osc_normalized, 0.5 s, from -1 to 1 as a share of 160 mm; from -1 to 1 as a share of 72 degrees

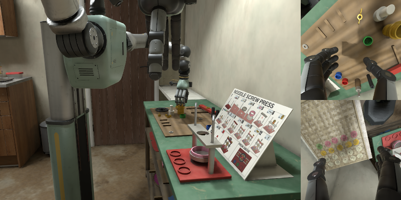R 376 -544 441, 0 0 -100, 0 100 0, 126, tips 0 -75 145, 23 74 147, 0 74 147, -23 74 147. L 410 466 138, 0 -1 -100, 38 93 -1, 64, tips 0 41 145, 23 -40 147, 0 -40 147, -23 -40 146. Base. Camera 418 -942 469, -15 96 -22, 99 15 -1

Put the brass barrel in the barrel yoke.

[0.000, 0.003, 0.001, 0.000, 0.000, 0.000, -1.00, 0.000, 0.000, 0.000, 0.000, 0.000, 0.000, 0.000, 0.000, 0.000, 0.000, 0.000, 0.000, -0.071, 0.747, -0.088, 0.000, -0.002, 0.117, -0.01, 0.000, 0.000, 0.000, 0.000, 0.000, 0.000, 0.000, 0.000, 0.000, 0.000, 0.000, 0.000, 0.000, 0.000, 0.000]
